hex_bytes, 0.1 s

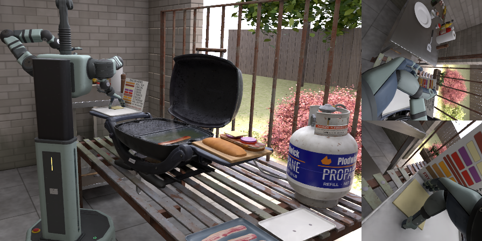R -460 503 2447, 1 100 1, 72 -2 69, 81, tips 13 -17 100, 18 95 100, 3 96 101, -11 96 99. L -683 114 2353, 84 -1 55, 34 -77 -54, 39, tips 12 -4 104, 13 -74 105, 6 -37 62, -8 -34 55. Base. Camera 772, 1 24 97, 100 -2 0

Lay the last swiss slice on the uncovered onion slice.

8018017F980080080000080081980D8008008008007F480C8007E580D800800800800800800835800800800800800800800800800800800800800800800
